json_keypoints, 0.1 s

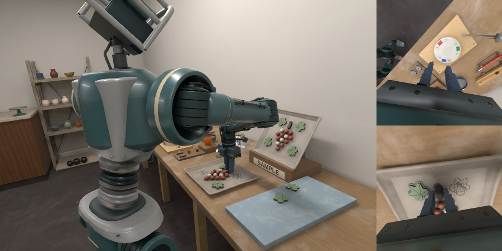R 500 -45 26, 0 1 -100, -29 -96 0, 22. L 591 460 222, 1 -1 -100, 99 17 1, 30. Base. Camera -326 -569 528, 70 66 -27, 66 -75 -8
{"right": {"points": [500.2, -45.2, 146.0, 505.9, -24.6, 26.1, 493.8, -64.5, 25.9]}, "left": {"points": [589.9, 460.6, 342.3, 615.3, 464.1, 222.4, 566.1, 455.6, 222.1]}, "base": [0.0, 0.0, 0.000]}

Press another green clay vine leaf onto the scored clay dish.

{"right": {"points": [500.4, -47.6, 168.0, 511.4, -9.7, 48.2, 488.7, -84.0, 47.8]}, "left": {"points": [589.8, 460.6, 342.1, 615.2, 464.2, 222.3, 566.0, 455.6, 222.0]}, "base": [0.1, 0.1, 0.000]}
